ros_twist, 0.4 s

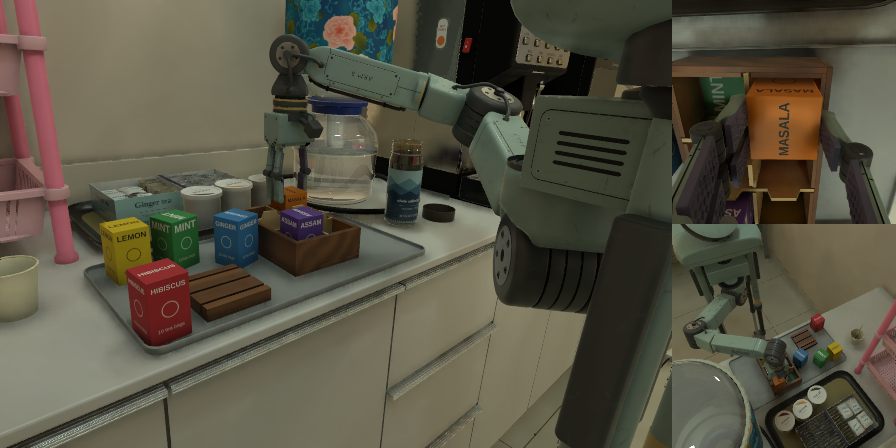R 736 43 99, 0 0 -100, 10 -100 0, 51. Base. Camera 7 464 320, 76 -56 -33, -58 -81 5

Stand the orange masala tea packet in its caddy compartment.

twist: {linear: {x: 0.000, y: 0.000, z: 0.000}, angular: {x: 0.00, y: 0.00, z: 0.00}}
gripper: {position: 0.063}
cmd_vel: {linear: {x: 0.000, y: 0.000}, angular: {z: 0.000}}
